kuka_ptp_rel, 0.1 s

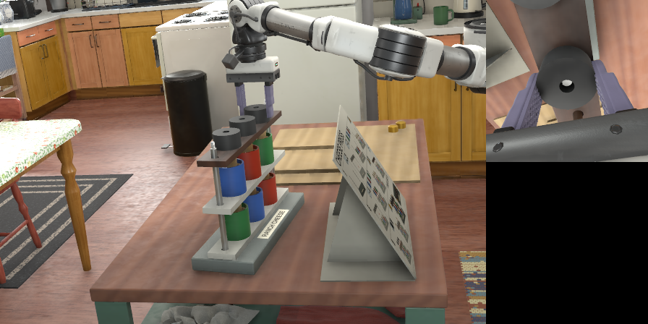R joints -58 106 79 89 74 100 64, 763 102 1117, 0 0 -100, 99 -14 0, 52. Torso joints 680. Base. Camera 457 1574 1501, 22 -92 -31, -98 -20 -10

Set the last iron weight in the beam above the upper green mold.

PTP_REL {A1 0.05, A2 -0.02, A3 0.04, A4 -0.07, A5 0.02, A6 -0.01, A7 0.03}
GRIP(67.0)
